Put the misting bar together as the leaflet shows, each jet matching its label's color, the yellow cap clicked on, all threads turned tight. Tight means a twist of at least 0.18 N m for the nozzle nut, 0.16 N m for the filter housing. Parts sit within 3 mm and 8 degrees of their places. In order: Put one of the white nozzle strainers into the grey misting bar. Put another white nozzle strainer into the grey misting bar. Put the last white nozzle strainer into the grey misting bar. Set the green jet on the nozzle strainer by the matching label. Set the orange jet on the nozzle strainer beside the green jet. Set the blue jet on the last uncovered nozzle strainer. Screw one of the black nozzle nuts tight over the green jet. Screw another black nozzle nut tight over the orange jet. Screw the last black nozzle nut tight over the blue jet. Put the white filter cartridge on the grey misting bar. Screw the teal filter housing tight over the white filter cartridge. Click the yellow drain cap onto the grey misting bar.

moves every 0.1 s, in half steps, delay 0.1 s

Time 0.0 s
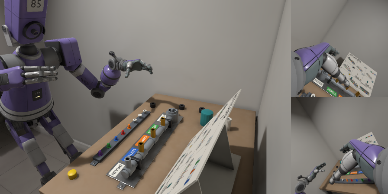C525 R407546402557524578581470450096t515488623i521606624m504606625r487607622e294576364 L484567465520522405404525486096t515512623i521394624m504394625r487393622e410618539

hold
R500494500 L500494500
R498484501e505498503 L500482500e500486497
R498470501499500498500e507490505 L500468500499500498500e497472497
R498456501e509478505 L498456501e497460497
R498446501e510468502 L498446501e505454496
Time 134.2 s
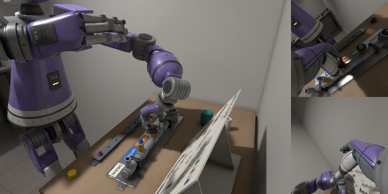C525 R473511354549524584586470458096t515488623i521606624m504606625r487607622e367550313 L500606402501600500583499444040t517481624i524426626m506426625r490459559e493534448

Lt498502500i500499500m500499501r500500505
L500486500r500500504
L500466500500496500500
L500446513500488500500
L501434533500480500500
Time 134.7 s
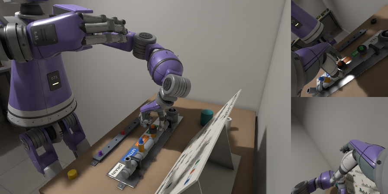C525 R473511353549524584586470458096t515488623i521606624m504606625r487607622e367550313 L500601402501600500584499445046t515484624i524423626m506422626r490460566e495531451

L503438557500474500500e518466583
L504454584501470502500e512470604
L504470600500470503500e501480615
L505480604500470503500e492486617
L505490604501472502500e482490610
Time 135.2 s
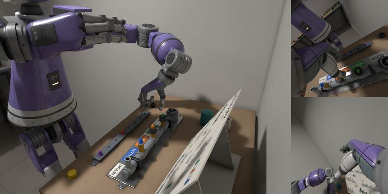C525 R473511354549524584586470458096t515488623i521606624m504606625r487607622e366550313 L501588422501600500595499468046t515484624i524423626m506422626r490460566e496524479

L505498607501472502500e475492608
L505500607500472500500e466490605
L505510607500470500500e460494597
L506512606500470500500
L506518606501472502500
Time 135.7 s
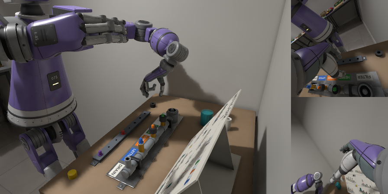C525 R473511354549524584586470458096t515488623i521606624m504606625r487607622e367550313 L503588451501600500600499495046t515484624i524423626m506422626r490460566e487522507

L505526601501472502500
L504534600500472500500
L503544593500472500500
L503552583500472500500
L503556564502472499500
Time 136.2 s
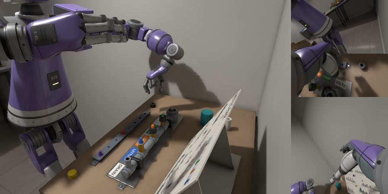C525 R472511354549524584586470458096t515488623i521606624m504606625r487607622e367550313 L504598478500600500598500522046t515484624i524423626m506422626r490460566e476523521

L504558543502470499500
L503550523500474500500
L500534510500480500500
L500520503502488499500
hold
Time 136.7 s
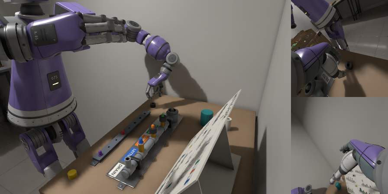C525 R473511354549524584586470458096t515488623i521606624m504606625r487607622e367550313 L504610486500600500590500544046t515484624i524423626m506422626r490460566e474525523

hold
hold
hold
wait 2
L493516503
L485534507498500501500
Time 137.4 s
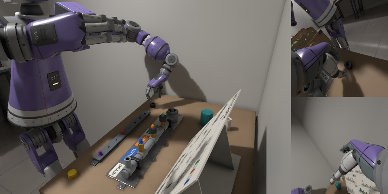C525 R473511353549524584586470458096t515488623i521606624m504606625r487607622e367550313 L504612486501600501590499544046t515484624i524423626m506422626r490460566e474525523

L484546508
L489546506t500497500i500503500m500504500e508510488
L494538505t500495500i500505500m500506500
L498524504i500505500m500506500
L497514503t500496500i500506500m500506500
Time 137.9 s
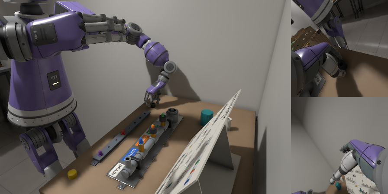C525 R473511353549524584586470458096t515488623i521606624m504606625r487607622e366550313 L501622488500600500590500544038t515480624i524427626m506428626r490460566e475528520

L500504500t500496500i500506500m500506500
Lt500496500i500506500m500506500
L500500500t500496500i500506500m500506500
Lt500496500i500506500m500506500
Lt500501500i500501500m500506500
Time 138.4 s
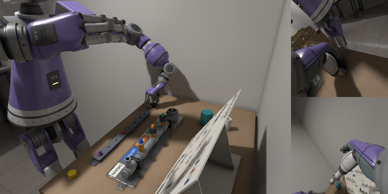C525 R473511354549524584586470458096t515488623i521606624m504606625r487607622e366550313 L501623488500600500590500544027t515477625i524435626m506436626r490460566e475529520

L500496500500498500500t500495499i500502499m500502499
L499480498500486500500t501489498i499504499m500502498r500499498
L499460493500472500500t501485497i499506498m500503497r500500497
L498440478500460500500m500505497
L497428461500454500500i499508498m500507498r500500497
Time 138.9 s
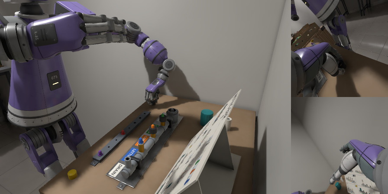C525 R473511354549524584586470458096t515488623i521606624m504606625r487607622e366550313 L501615486500600500580500560025t515476624i524435626m506436625r490460563e471524525

L494428438498450501500m500506498r500500497
L492438421498450501500
L491450412498450501500r500500497
L490458408500450500500
L489464401500448500500
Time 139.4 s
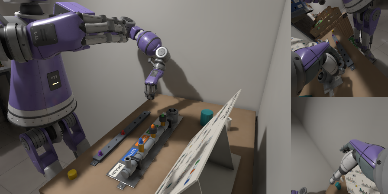C525 R473511354549524584586470458096t515488623i521606624m504606625r487607622e366550313 L499599465500600500545500589025t515476625i524435626m506437625r490460559e465519530

L489472401498450501500r500499498
L490476399498450501500
L490480399500450500500
L490484402499452498500r500499499
L489488404497452500500e541510464
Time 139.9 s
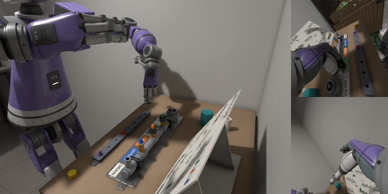C525 R473511354549524584586470458096t515488623i521606624m504606625r487607622e366550313 L496593439500600501501499600025t515476625i524435626m506437625r490459557e470521526

L489490401498452501500
L490492402500452500500r499499499
L490494399500450500500
L491498397499448498500
L492500395499448498500
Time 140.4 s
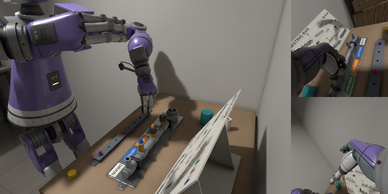C525 R473511354549524584586470458096t515488623i521606624m504606625r487607622e367550313 L493591412500600501457499590025t515476625i524435626m506437625r489457556e485528507

L489502395497448500500
L490506399500448500500e536548370
L491512404500448500500e523544363
L492522421500448500500e505542380
L493530444500450500500e493542403
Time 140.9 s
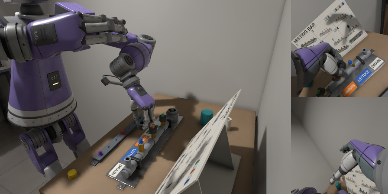C525 R473511353549524584586470458096t515488623i521606624m504606625r487607622e366550313 L490594386499600499420500560025t515476625i524435626m506437625r489457556e493541474

L495532468500456497500e489538429
L500528490502466499500
L500518500500478500500
hold
hold
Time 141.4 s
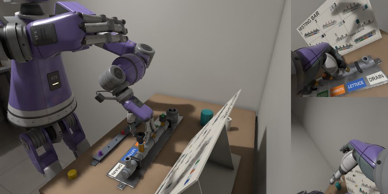C525 R473511354549524584586470458096t515488623i521606624m504606625r487607622e367550313 L489599381500600499407500537025t515476625i524435626m506437625r489457556e491548463

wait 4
L500502500
L500504500498500501500
L500506500497500503500
L500510500
L500512500
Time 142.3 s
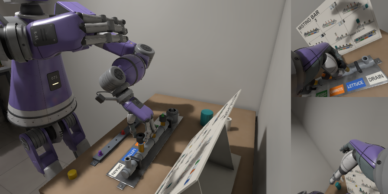C525 R473511354549524584586470458096t515488623i521606624m504606625r487607622e367550313 L489600381499600498407500537025t515476625i524435626m506437625r489457556e490548464

L500512500
L500510500
L498512501
L498510501
L500510500
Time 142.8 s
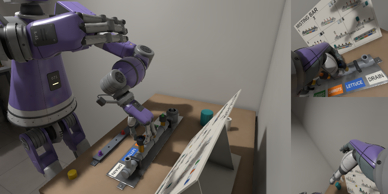C525 R473511354549524584586470458096t515488623i521606624m504606625r487607622e367550313 L489603382499600498407500537025t515476625i524435626m506437625r489457556e490550464

L500508500
hold
L500502500
Lt501487497m500505499
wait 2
L497500500502516499500t501484496i499508498m500506498
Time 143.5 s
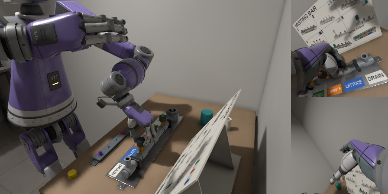C525 R473511354549524584586470458096t515488623i521606624m504606625r487607622e367550313 L489605382499600498407500537025t515476625i524435626m506437626r489457556e489550464

L496500498503536497500t501480495i499510497m499508497
L496500498503566497500i499511497e516464541
L496502498500594500500t502480494
L496502501500606500500m500509496
L497502503500604500500e519436533
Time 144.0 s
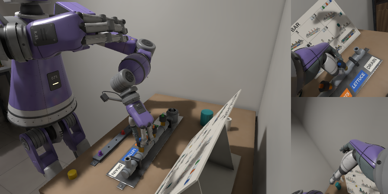C525 R473511354549524584586470458096t515488623i521606624m504606625r487607622e366550313 L489605381501600500449500586023t515474624i525435626m505436626r489457556e493541475

L497502500498590501500t501482495e521428506
L497500500500570503500
L498500501501560502500
L498500501500558500500
L500500500500558500500t502482495i497512496
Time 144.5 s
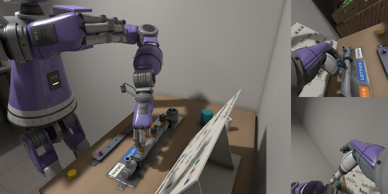C525 R473511353549524584586470458096t515488623i521606624m504606625r487607622e366550313 L489605381500600500515500599023t515474624i525435626m505436626r489457556e497526473

L500500500500558500500e497528487
L498500501500560500500e491554489
L500500503500574500500e487560472
L500500503500594500500
L498500501500606500500
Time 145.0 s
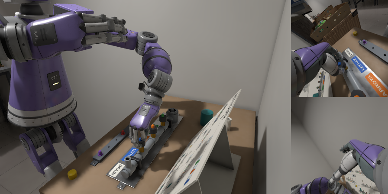C525 R473511353549524584586470458096t515488623i521606624m504606625r487607622e366550313 L489605381500600499572501569023t516474624i524435626m505436626r489457556e495537465

L500500500500610497500
L500500500500606497500e481494391
L501500502502608499500
L501500502502608499500e468482394
L501500502500610497500t499482495
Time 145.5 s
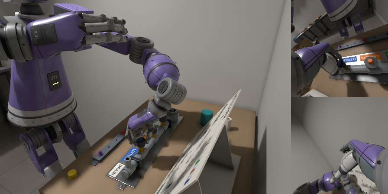C525 R473511354549524584586470458096t515488623i521606624m504606625r487607622e367550313 L488605381499600499597501475023t517474624i524435626m505437626r489457556e489536437

L501500502500592497500
L501500502502570499500t499483495i498511496m501508497e478486454
L502500499502526499500t500492499i499505499m500504499
L502498499500478497500t501500500i500499500m499500500
L501498502499436498500t501501500i500499500m499499500
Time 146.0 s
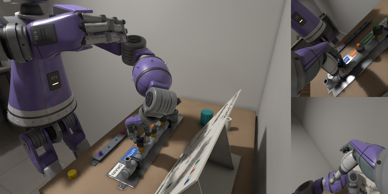C525 R472511353549524584586470458096t515488623i521606624m504606625r487607622e367550313 L488605381500600500579500438025t516475625i525434626m505435626r489457556e485534428

L501500502500410500500t501502500i500499500m500499500
L503500500500396500500t500502500i500498500m500498500e535508585
L500500500498394501500t500503500i500496500m500497499
L500500500498394501500t499507500i499490500m501490499r500502504e530504607
L501502502498392501500t499505500i499492499r500501505
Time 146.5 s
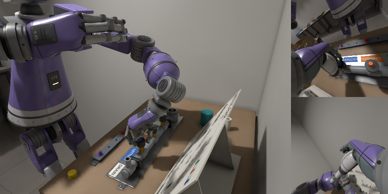C525 R473511353549524584586470458096t515488623i521606624m504606625r487607622e366550313 L489605381501600500597499524035t516479625i524429626m505430626r489458556e493536450

L501500502498392501500t499502500i499496500m501494500r501501505e516492605
L500498500498396501500m501499500r501501506
L500498500498406501500i500501500e508470571
L498500501498422501500r500501504
L498500501498432501500
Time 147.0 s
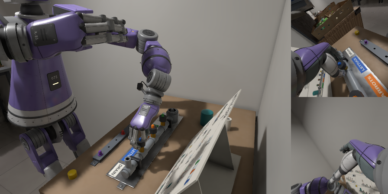C525 R473511354549524584586470458096t515488623i521606624m504606625r487607622e367550313 L489605381500600501542499591042t515482625i524425626m506424625r490460565e496530471

L497500500498438501500e500484523
L496500501498436501500e491520528
L497500500498436501500e482558532
L500502500500432500500e476576525
L503502500502418499500
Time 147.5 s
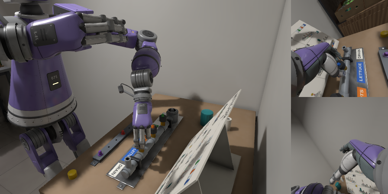C525 R473511354549524584586470458096t515488623i521606624m504606625r487607622e366550313 L488605382499600500484500599042t515482625i524425625m507424625r490460566e493538478

L504498499499404498500t500497500i500503500m500503500
L502498496499396498500t500495500i500505500m500505500
L502500499500400500500t500495500i500505500m500505500
L499500498500414500500t500495500i500505500m500505500
L500500500502436499500t500495500i500505500m500505500e486526447
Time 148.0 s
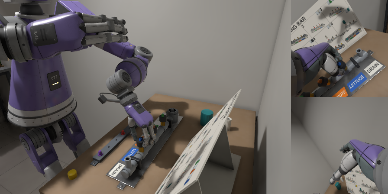C525 R473511353549524584586470458096t515488623i521606624m504606625r487607622e366550313 L489605381499600499414500551031t515476625i524431625m506430625r490460566e487554469

L500500500503466497500t500495500i500505500m500505500
L500500500502488499500t500500499i500501500m500505500
Lt501495499i500502499m500502499
Lt501488497i499505498m500504498r500500498
L499502498502504499500t502481496i499509498m499507497r500500497
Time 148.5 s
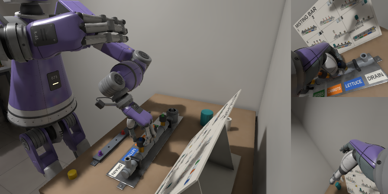C525 R473511354549524584586470458096t515488623i521606624m504606625r487607622e366550313 L489605381500600499407500537026t515475624i524433625m507433625r490460565e486555465

L499500498500524500500i499508498
L500500500500548500500t502484496r500500497
L500502500500574500500t502483495i499509497m500508497r500500497
L500502500500596500500e522448559
L500502500500604500500t501482495i498509498r500500497
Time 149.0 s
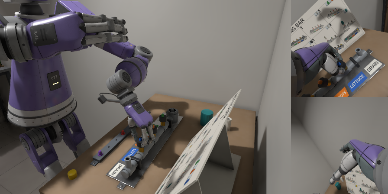C525 R473511354549524584586470458096t515488623i521606624m504606625r487607622e366550313 L488605381500600500438500579024t516473624i524434625m506434625r490460560e490548475

L500502500500604500500
L500500500498592501500t500482495r500499497e527430504
L500500500498578501500
L500500500500570500500
L502500499500570500500i499510497r500499499
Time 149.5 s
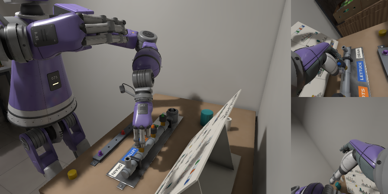C525 R473511353549524584586470458096t515488623i521606624m504606625r487607622e367550313 L489605382500600500514500599024t516473624i524434626m506434625r490459557e496533475

L500502500500570500500
L500500500500574500500e498514460
L500500500501586502500t499482495r500499499
L499500498500598500500
L499500498500608500500e489512404
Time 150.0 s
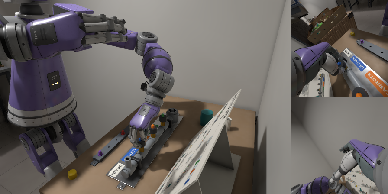C525 R473511354549524584586470458096t515488623i521606624m504606625r487607622e366550313 L489605381500600499578500563024t516473624i524434625m506434625r490457556e495536463

L499500498500608500500
L499500498502608499500
L497500500502606499500e471492392
L497500500502610499500
L497500500502604499500
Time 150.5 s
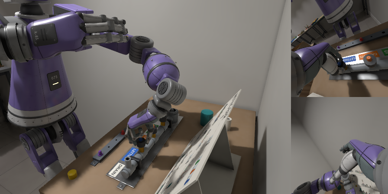C525 R473511354549524584586470458096t515488623i521606624m504606625r487607622e367550313 L489605381500600498595500470024t516473624i524434625m506434625r490457556e488535436

L497500500502588499500
L498500501503562497500t498487496i498508498m500506498
L498500501502514499500t499495499i499502499m500502499e496492488
L498498501502466499500t500501500i500499500m500499500
L498500501502428499500i500498500m500499500
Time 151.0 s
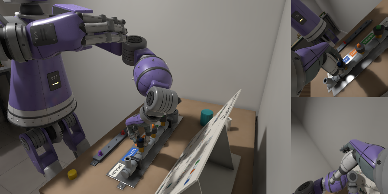C525 R473511353549524584586470458096t515488623i521606624m504606625r487607622e366550313 L489605381500600499581499442026t515474625i524433625m506433625r490457556e485534429

L500500500500406500500t501501500i500498500m500498500
L501500502500396500500t501501500i500498500m500498500e538508591
L500500503500394503500t501505500i500495500m500494500r500501502
L498500501500394503500t500507500i500494500m500493500r500501505
L500500500498394501500t499505500r500501505e520498607
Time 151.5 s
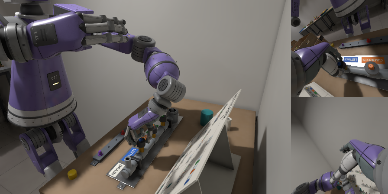C525 R473511354549524584586470458096t515488623i521606624m504606625r487607622e367550313 L489605381500600500595500530037t516479625i524427625m506427625r490458558e493537452

L501500502500394500500r500501506
L500500503500396500500r500501505
L498500501498410501500m501500500r500501505e508470563
L498500501497424500500
L498500501497436500500
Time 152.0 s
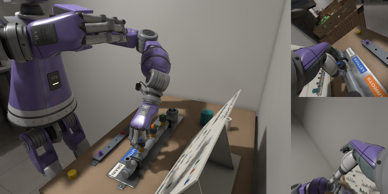C525 R473511354549524584586470458096t515488623i521606624m504606625r487607622e366550313 L489605382501600500539499592042t515482625i524425625m506425625r490460566e496530471

L496500501498436501500e499500527
L496498498500436503500e488540530
L499500498498434501500e478570530
L503500500500426500500e472576520
L503502500502412499500
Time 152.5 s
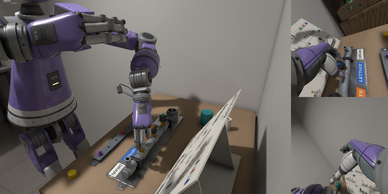C525 R473511354549524584586470458096t515488623i521606624m504606625r487607622e367550313 L488605382499600500478500598042t515482625i524425625m507425625r490460566e493541478

L502500499502400499500t500494500i500505500m500505500
L502500499499396498500
L502500499499402498500t500494500i500505500m500505500e479552440
L500500500502424499500t500495500i500505500m500505500
L500500500502448499500t500495500i500505500m500505500
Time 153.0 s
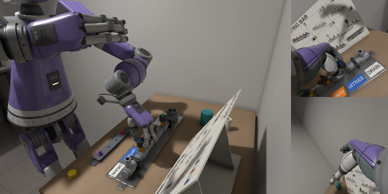C525 R473511353549524584586470458096t515488623i521606624m504606625r487607622e367550313 L489605381500600499412500547030t515476625i524431625m507431625r490460566e487555467

L500500500502476499500t500501500i500505500m500505500
Li499505500m499500500
Lt501492498i499502499m499503499
Lt502484496i499505498m500506497r500500497
L497502500500510500500t501486497m500505498
